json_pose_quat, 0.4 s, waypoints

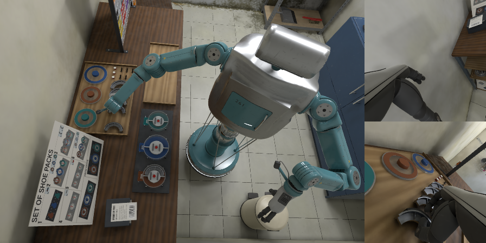R 340 -646 19, 0 0 -100, -74 -67 0, 7, tips 17 31 106, 18 62 108, 7 43 74. L 445 251 270, 0 0 -100, -100 0 0, 96, tips 15 12 123, 21 -106 124, 4 -106 125. Base. Camera 724 -82 1176, -40 -14 -90, -52 85 9
{"right": {"position": [0.340, -0.646, 0.019], "rotation": [0.001, -0.913, 0.407, 0.002], "gripper": 0.007, "thumb": [0.017, 0.031, 0.106], "index": [0.018, 0.062, 0.108], "middle": [0.007, 0.043, 0.074]}, "left": {"position": [0.445, 0.251, 0.270], "rotation": [0.000, -0.707, 0.707, 0.000], "gripper": 0.096, "thumb": [0.015, 0.012, 0.123], "index": [0.021, -0.106, 0.124], "middle": [0.004, -0.106, 0.125]}, "base": [0.000, 0.000, 0.000]}

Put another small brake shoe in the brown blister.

{"right": {"position": [0.340, -0.645, 0.019], "gripper": 0.000, "thumb": [0.017, 0.036, 0.107], "index": [0.019, 0.055, 0.108]}}
